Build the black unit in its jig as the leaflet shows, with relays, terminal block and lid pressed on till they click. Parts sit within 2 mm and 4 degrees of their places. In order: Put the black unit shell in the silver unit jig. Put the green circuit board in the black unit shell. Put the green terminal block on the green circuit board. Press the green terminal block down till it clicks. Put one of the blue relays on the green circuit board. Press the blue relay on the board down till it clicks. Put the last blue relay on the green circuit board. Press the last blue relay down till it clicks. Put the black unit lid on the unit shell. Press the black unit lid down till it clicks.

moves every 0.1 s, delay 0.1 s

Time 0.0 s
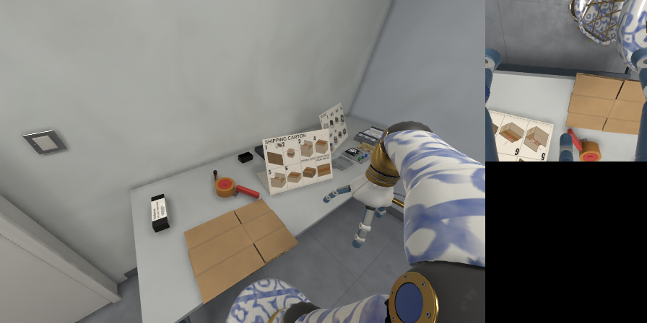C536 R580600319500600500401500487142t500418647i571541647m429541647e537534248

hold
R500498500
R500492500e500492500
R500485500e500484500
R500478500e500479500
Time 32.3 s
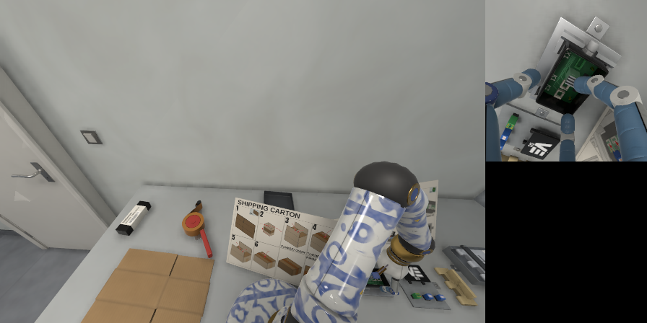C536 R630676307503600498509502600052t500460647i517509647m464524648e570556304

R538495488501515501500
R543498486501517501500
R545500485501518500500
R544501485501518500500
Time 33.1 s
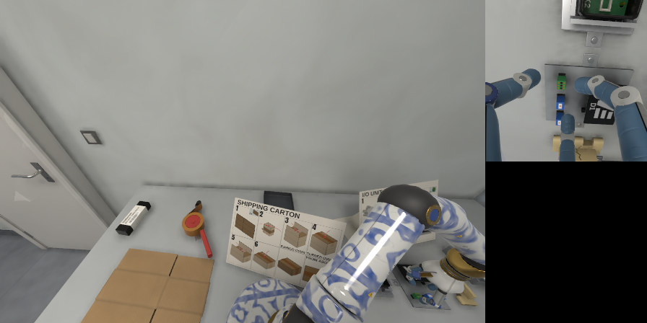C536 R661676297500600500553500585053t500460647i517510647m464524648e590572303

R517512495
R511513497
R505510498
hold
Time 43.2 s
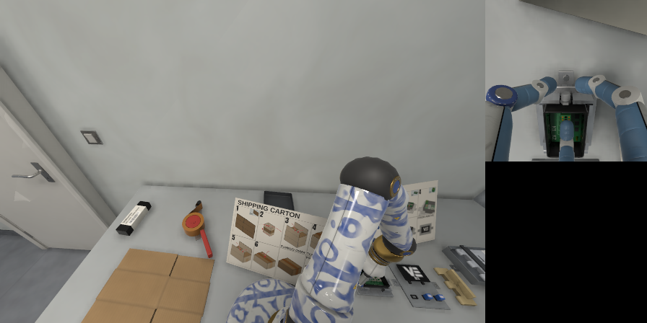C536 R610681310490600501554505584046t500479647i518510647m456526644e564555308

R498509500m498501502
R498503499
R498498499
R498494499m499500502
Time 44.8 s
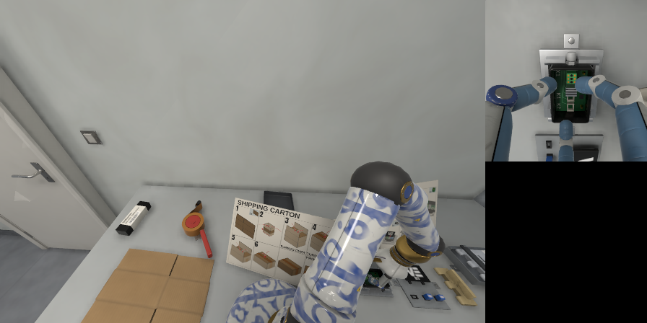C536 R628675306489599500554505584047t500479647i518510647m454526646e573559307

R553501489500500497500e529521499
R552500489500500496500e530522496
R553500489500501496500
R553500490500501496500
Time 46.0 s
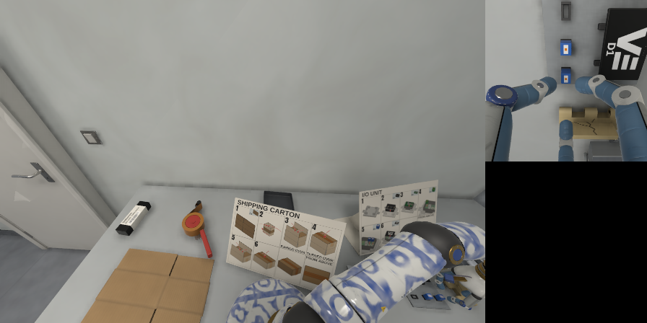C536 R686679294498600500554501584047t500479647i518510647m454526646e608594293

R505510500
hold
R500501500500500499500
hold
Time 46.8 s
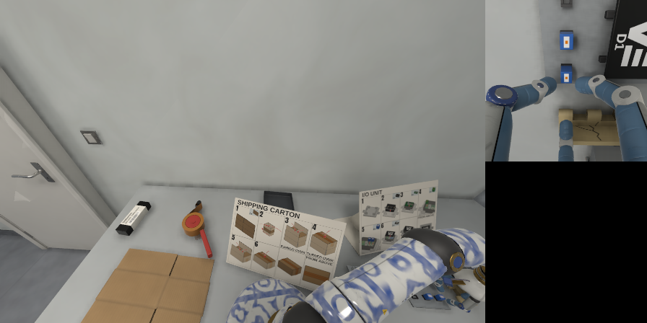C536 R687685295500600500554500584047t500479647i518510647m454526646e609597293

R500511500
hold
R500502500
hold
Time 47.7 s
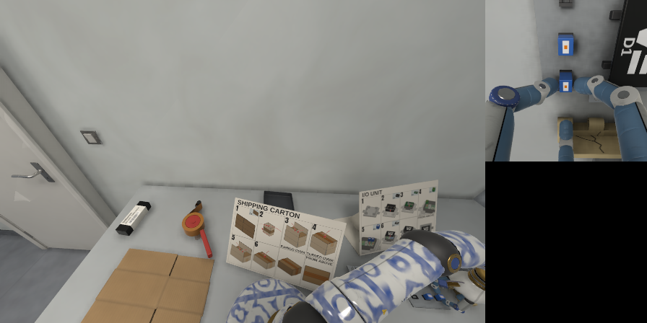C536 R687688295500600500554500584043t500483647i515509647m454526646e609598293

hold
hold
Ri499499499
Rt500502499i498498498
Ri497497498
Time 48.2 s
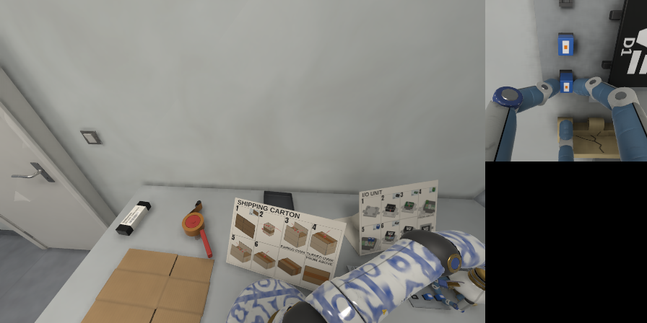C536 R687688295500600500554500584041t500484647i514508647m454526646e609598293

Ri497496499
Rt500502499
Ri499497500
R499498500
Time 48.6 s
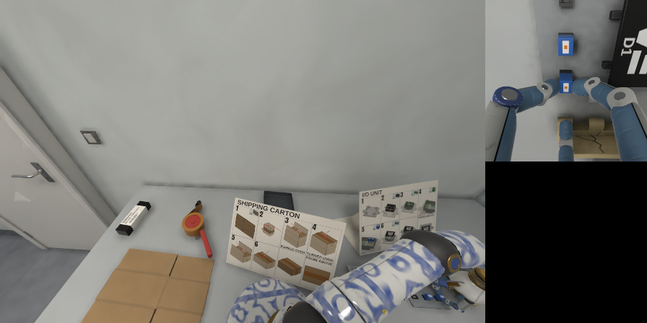C536 R687688295500600500554500584040t500484647i513508647m454526646e609598293

R499493500i499497499
R500485500
R499474500e495489504
R496465501e491481506
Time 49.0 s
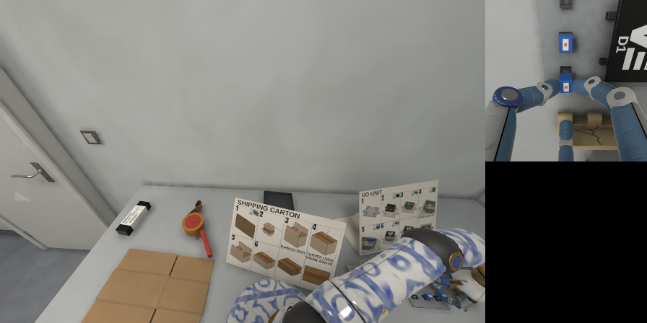C536 R686682295501600500554500584040t500485647i514508647m454526646e608595294

R480469506e481468514
R463478510499500500500e470457521
R451488514e463457524
R447496515
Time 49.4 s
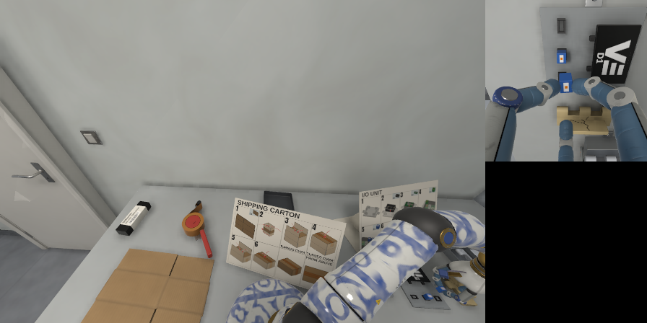C536 R674672298502600500554499584040t500485647i514507647m454526646e597579301

R446500515
R446500515499499501500
R446501515
R447502514
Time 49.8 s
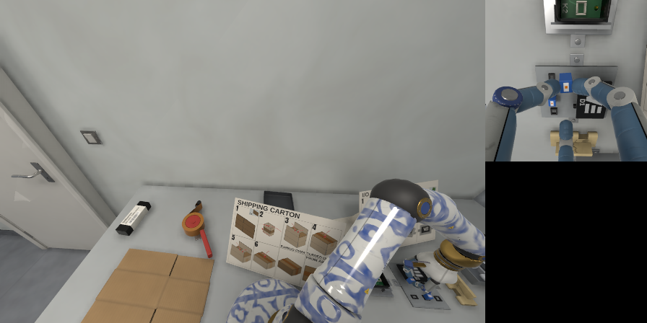C536 R651672304502600499554499584040t500485647i514507647m454526646e581565306

R451505513
R458509511499500501500e475490509
R473516508
R488520504
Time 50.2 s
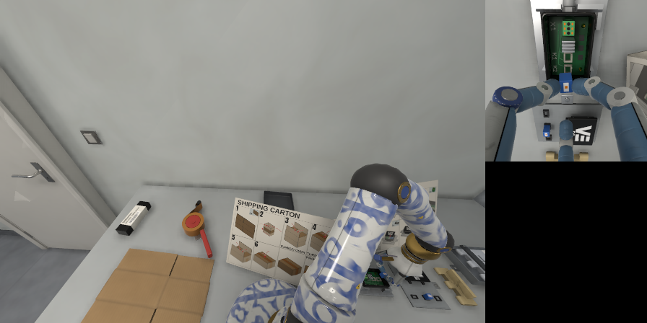C536 R635675308502600499554500584040t500485647i514507647m454526646e571560309

R497518501
R499512500
hold
R500501500
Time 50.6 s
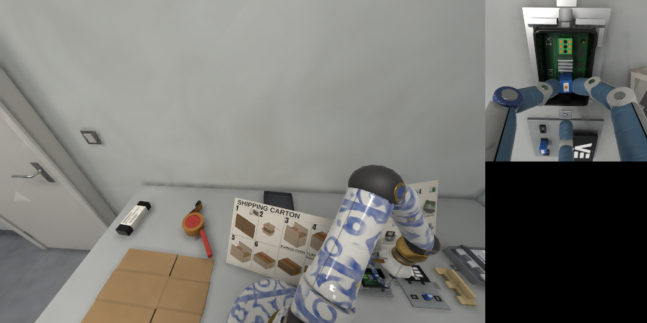C536 R633681309501600498554501584040t500485647i514507647m454526646e573563311

hold
hold
R501501499504502501500
R501502498507504502500
R501503497506504502500
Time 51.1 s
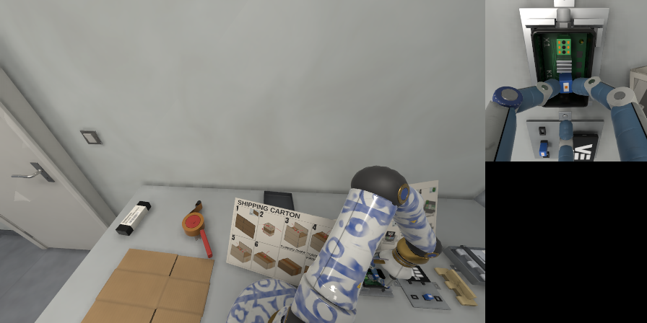C536 R634682308500600503556497583040t500485647i514507647m454526646e575562308

R500503499
R500503500
R500503500
hold
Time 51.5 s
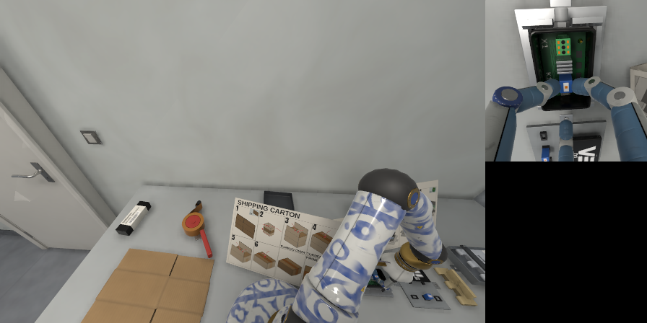C536 R634683308499600506558496582040t500485647i514507647m454526646e576562307

hold
hold
Rt500498500i502501500m495503500
hold
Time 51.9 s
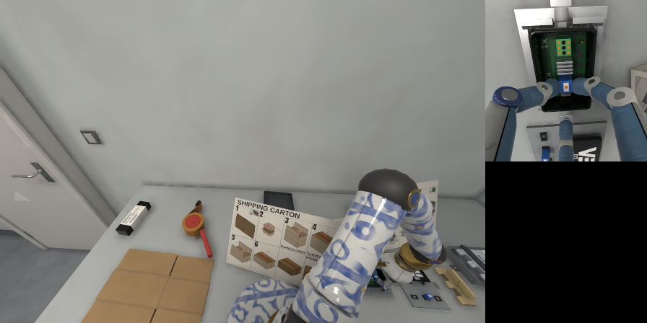C536 R634683308499600506558496582042t500484647i515508647m453527646e576562307

Rt500498500
Rt500498499i502501500m497502500
Rt500497500
Rt500497500i503502500m498501500
Rm498501500
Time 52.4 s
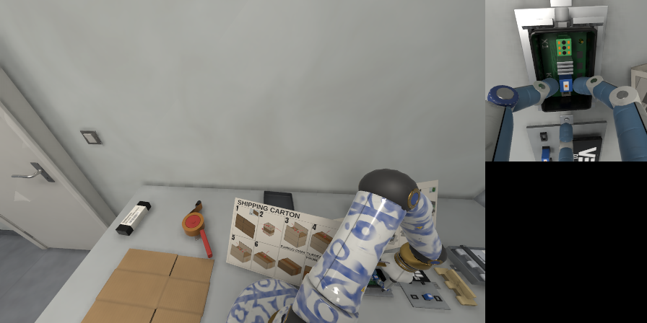C536 R634683308499600506558496582050t500480646i517509647m448530646e576562307

Ri503502501
Rt500497501
hold
Rt500496501i502502501
Rt500495501
R499499500i501502501
R499495500
R497489500
R489486500499499504500t500503500i500499500
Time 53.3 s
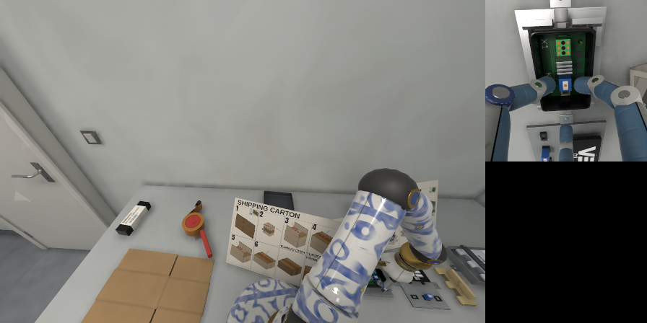C536 R633682308499600506558496582054t500477647i518510647m447531646e575561307

R479486501498497508500i500499500
R472487502498497511500i500500499
R469488503498497512500t500501500
R474493502498497511500t500499500
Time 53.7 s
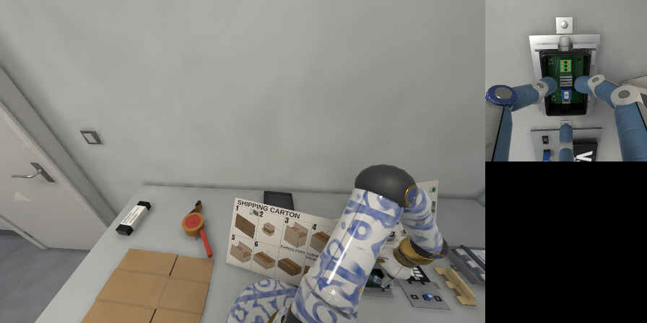C536 R624676309488599503555504583052t500480647i517510647m447531646e571558306

R482500501498498508500
R491506501
R497510500
R500511500
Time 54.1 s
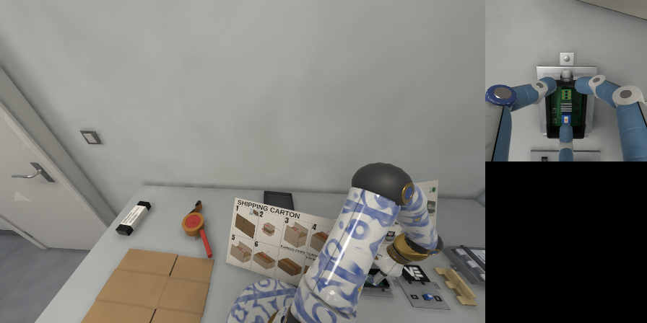C536 R617676309479598501552511585053t500479647i518510647m447531646e571559307

R500511500
R500510500
R500511500m502500501e505509506
R499510500m502499501
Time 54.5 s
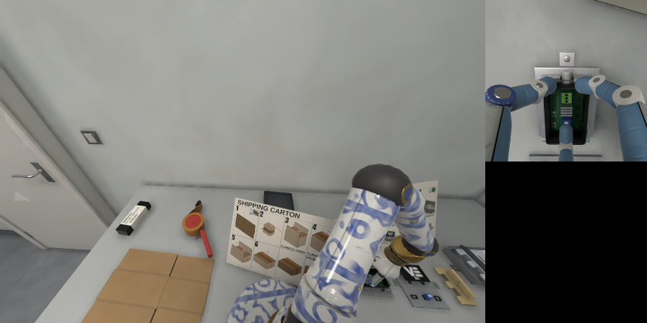C536 R618679309481598501553509584051t500479647i518510647m449529645e572560309

Rm502499501
R497502500m502499501
R497496500
R499493500m502499501
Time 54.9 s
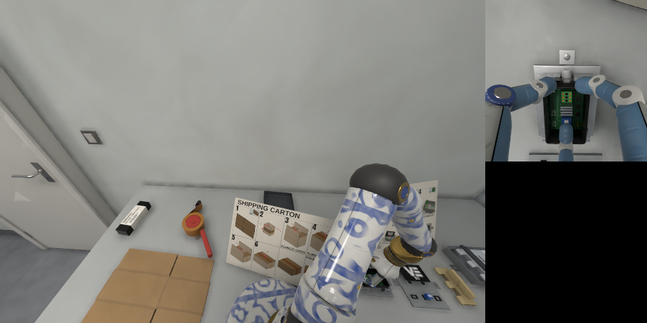C536 R617679309481598501553509585050t500479647i518510647m450529644e571560308

R500491500m502499501
R500494500m499500501
hold
Rm498501500
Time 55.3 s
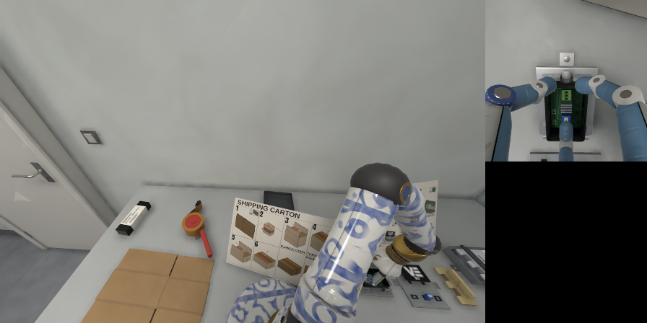C536 R617676309479598501552511585049t500479647i518510647m452528646e571559308

Rm498502500
R501499500
R506498499m498501500
R513496497
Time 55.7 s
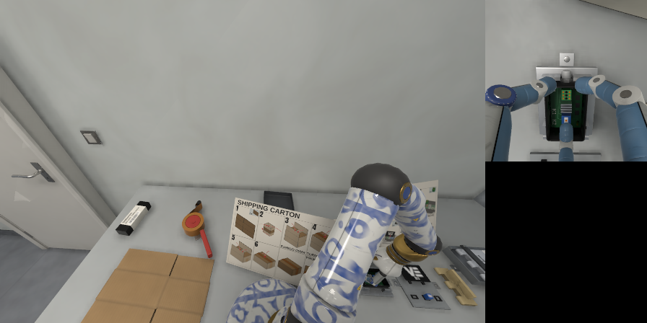C536 R618676309479598501552511585051t500479647i518510647m450529646e572559308

R525496494500500498500
R536498491500500495500
R545500489500500494500
R550499487500500494500
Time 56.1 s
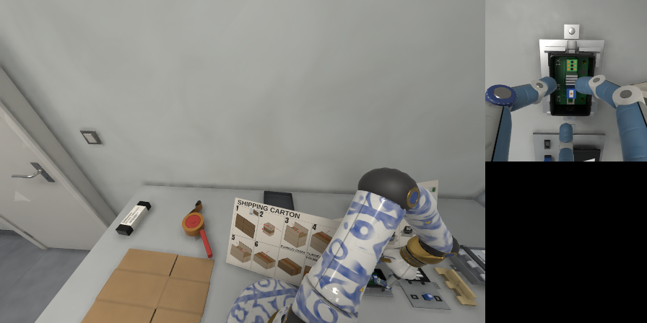C536 R632675306483599501553508585051t500479647i518510647m449529646e578563307

R553500487499501494500
R554500487499501493500m499501501e525521496
R553500487500500493500e525522494
R552500486500500493500e525522491
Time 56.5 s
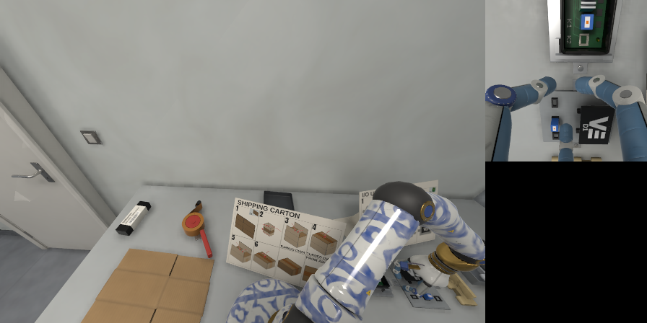C536 R655675300491600500554505584052t500479647i518510647m448530646e589572304

R549502488500500493500m499501500e523522490
R543505490500501493500
R533510492
R523514494501500497500
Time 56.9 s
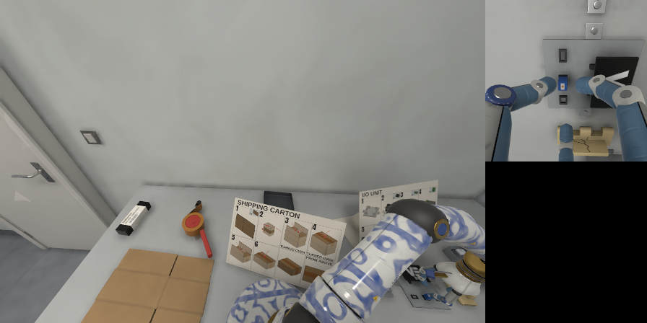C536 R673677296498600499554501584053t500479647i518510647m447531647e599582300

R512513497
R504510499
R501505501500500499500
R500502501
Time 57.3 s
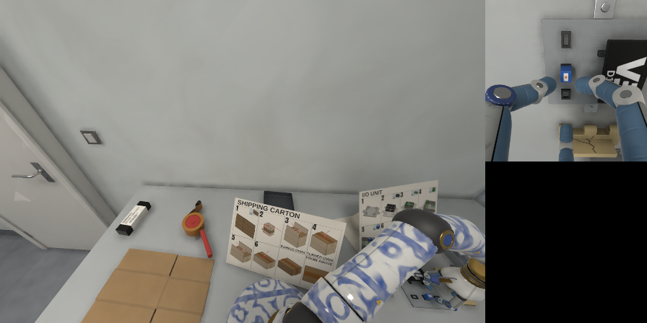C536 R676682295500600500554500584053t500479647i518510647m447531646e602586299

hold
hold
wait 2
R501503500
R501507499
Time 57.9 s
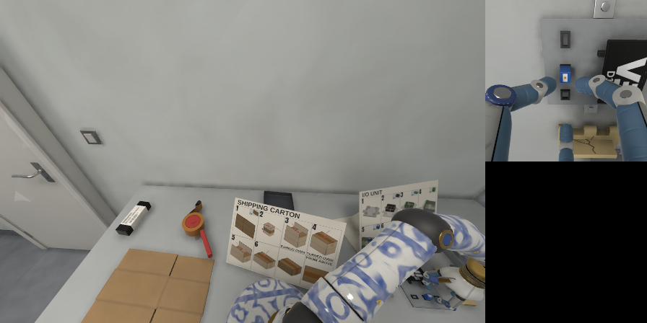C536 R676682295500600500554500584053t500479647i518510647m447531646e602586299

R501510499
R500512500
R500510500
R500506500
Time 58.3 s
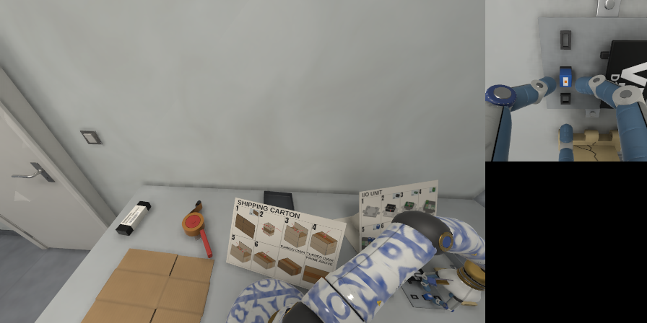C536 R676687295500600500554500584053t500479647i518510647m447531646e603588299

R500502499
hold
R500500500
hold
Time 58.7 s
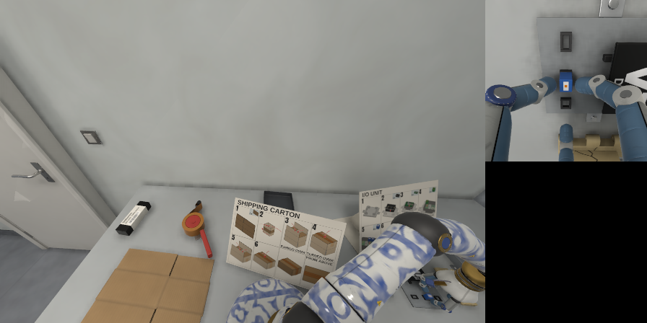C536 R676688295500600500554500584053t500479647i518510647m447531646e603589299

hold
hold
Rt500503500i498499500
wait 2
Rt500503500i498499500
Rt500503500i498499500
Ri498499500
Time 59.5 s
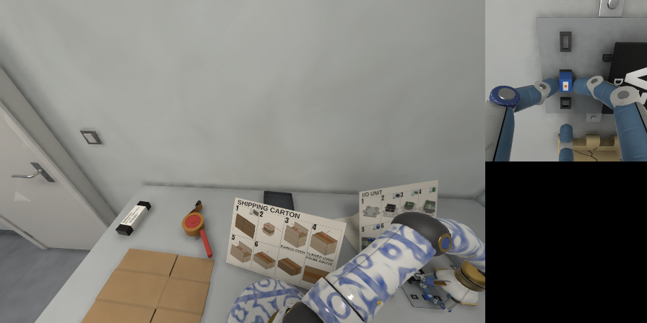C536 R676688295500600500554500584048t500483647i515509647m447531646e603589299

Ri498499500
Rt500501500i498499500
Rt500502500
Ri498498500
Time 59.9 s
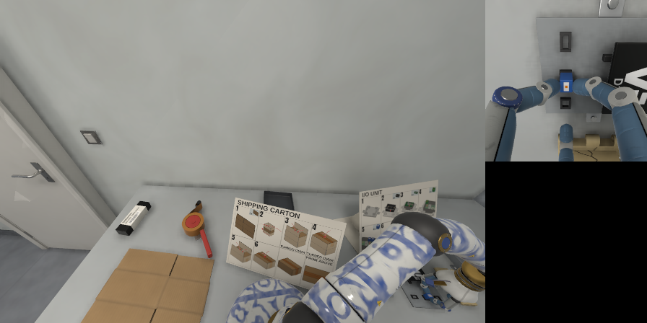C536 R676688295500600500554500584047t500484647i514508647m447531646e603589299

Rt500503499i498498499
Rt500502499i497497499
R500499500i497497498
R500494500t500501499
R500486500
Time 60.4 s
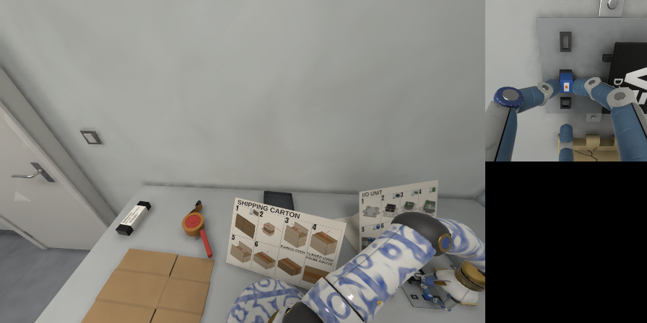C536 R676687295500600500554500584046t500485647i513508647m447531646e603588299

R499475500
R496468501
R483469506
R467476512e471469515
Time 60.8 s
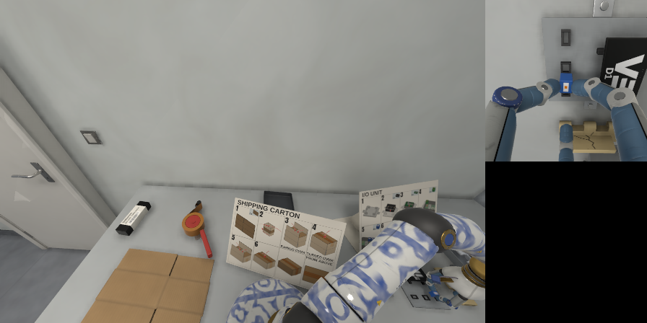C536 R675676295500600500554500584046t500484647i513508647m447531646e598580299

R456487516
R451496517
R450500517500500501500
R450502517
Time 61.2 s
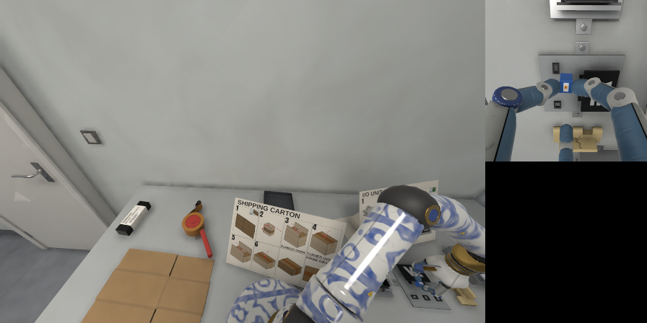C536 R657672302501600500554499584046t500484647i513508647m447531646e583567305

R455506516500499501500
R463510513
R478516508500500501500
R490520504
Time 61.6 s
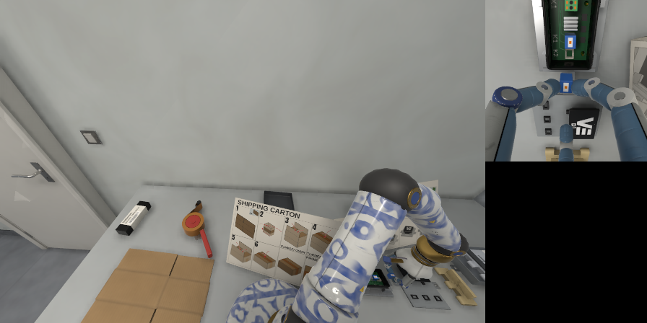C536 R640675308501600501554499584046t500484647i513508647m447531646e575561307

R497517501
R499511500e504507505
R500505500
hold
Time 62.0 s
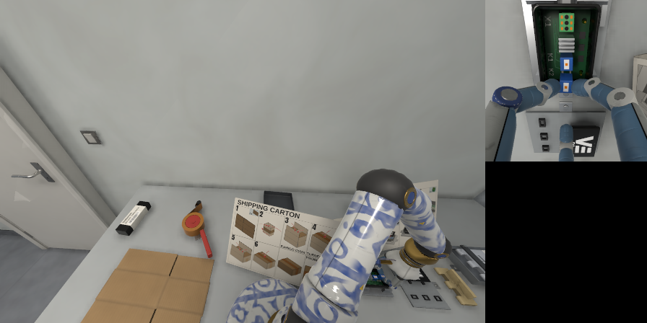C536 R638681308500600501554499584046t500484647i513508647m447531646e577564309

hold
hold
R500501500500497501500
R500502500499495502500
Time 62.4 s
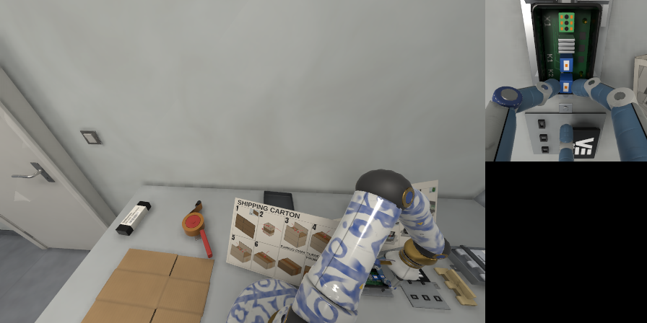C536 R639681308500600501553499585046t500484647i513508647m447531646e577565309

R500503501
R499503501
R500503500
R500502500
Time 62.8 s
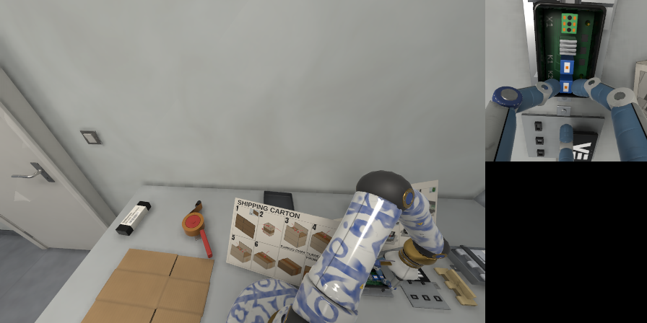C536 R638683308498600500550501587046t500484647i513508647m447531646e578566310

R500501500
hold
hold
Rt500498499i502501500
hold
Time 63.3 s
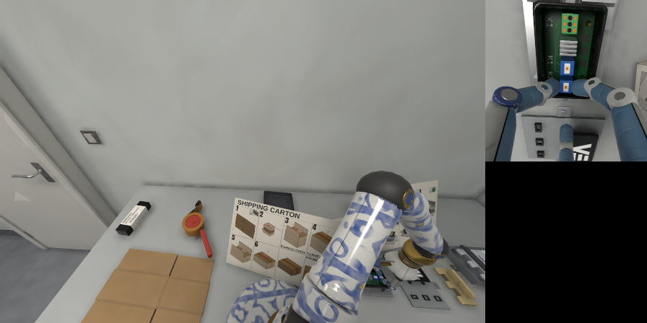C536 R638683308498600500550501587046t500484647i513508647m447531646e578566310

Rt500498499
R500500500t500497500i502501500
Rt500496501
Rt500497501
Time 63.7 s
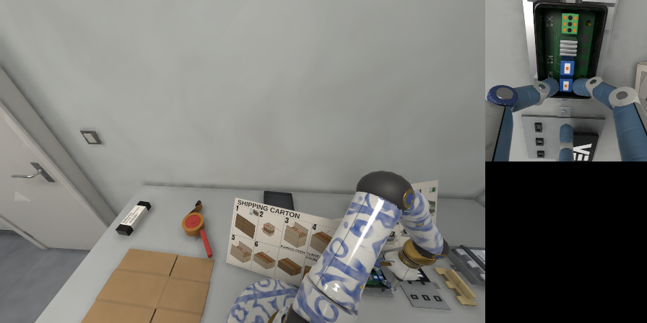C536 R638683308498600500550501587049t500481646i515509646m447531646e578566310

hold
Ri502502500
Rt500498501
Rt500497501
Ri502503500
Rt500496501i503504501
R500499500i504504502
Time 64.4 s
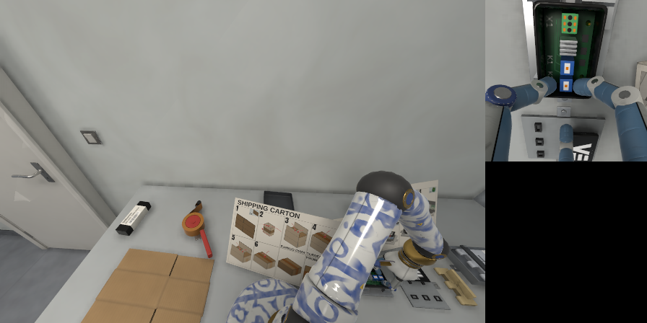C536 R638683308498600500550501587051t500479646i515509645m447531646e578566310

R499494500
R497489500
R488486500500501504500t500501500i501500500
R478486501500501509500
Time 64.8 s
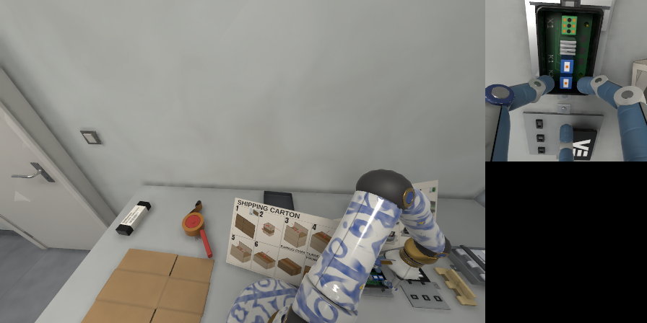C536 R636679308497600500551502586056t500476647i519512647m447531646e576563309

R471487502500502512500
R469488501500503512500
R474493501500503510500
R482500501500501507500
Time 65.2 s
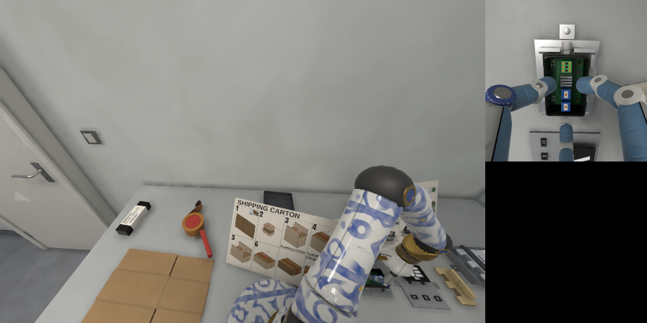C536 R624675309482598501553509584054t500479647i518511646m447531646e573560307

R491506501500500504500
R497510500
R500511500
R501511500
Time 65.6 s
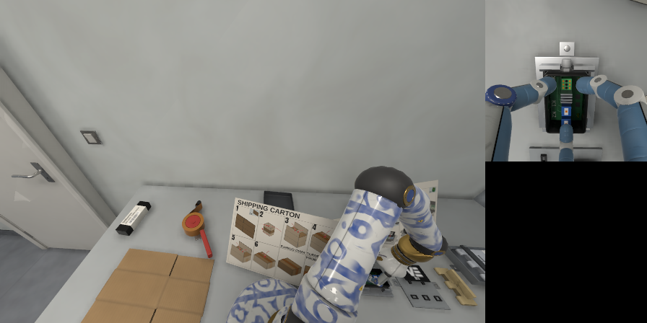C536 R622678309478598501553511584053t500479647i518511646m447531646e575562308

R501510500
R501511500m500500501
R500510500m501499501
R498508500m502499501e504508504
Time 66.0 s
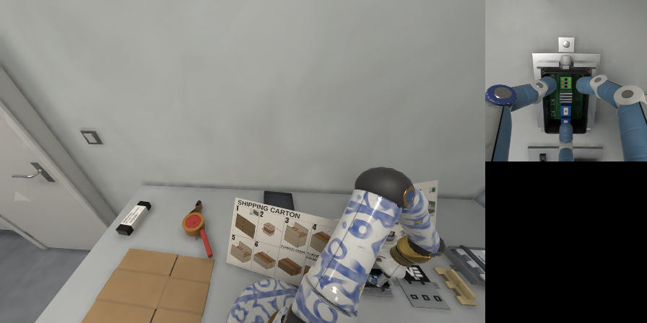C536 R623679309481598501553509584050t500479647i518511646m451528645e575562309

R497502500m502499501e503505503
R497496500e502502500
R498493500e501499499
R500491499m500500501
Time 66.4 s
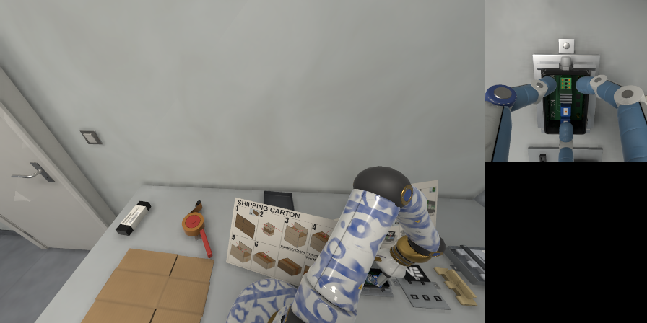C536 R622678309479598501553511584049t500479647i518511646m452527645e574562309

R500494500m498501500
hold
Rm497502500
hold
R501499500t500489500i510505500m518489501
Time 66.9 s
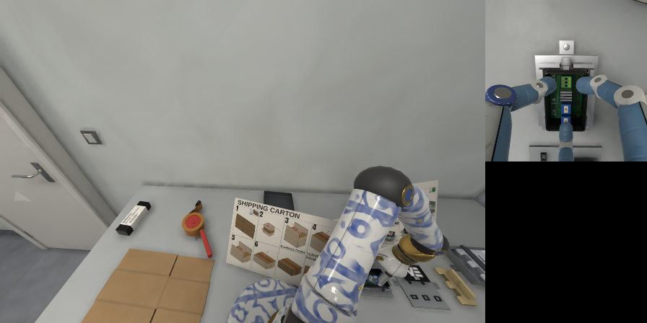C536 R622677309478598501553511584051t500479647i518511646m450529646e574561308

R505497501t500483500i515508500m518490501
R510495501t500480500i518510500m510494500
R517495503501496498500t500481500i517510500m496503500
R523497504501492496500t500482500i517510500m488507500
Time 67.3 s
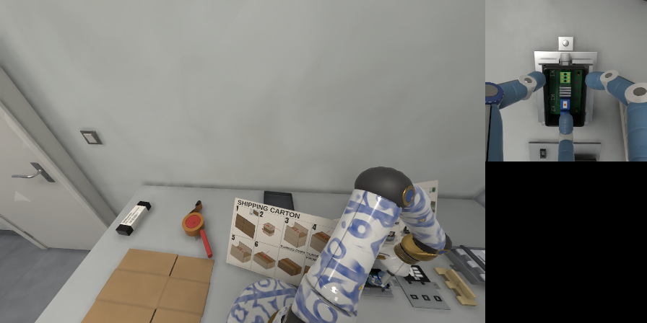C536 R625675309478598501552511585064t500460647i533519647m464521647e575562308

R529499505501490496500t500485500i514508500m487508500
R534499506501490496500
R532499505501492496500
R525500504501493496500
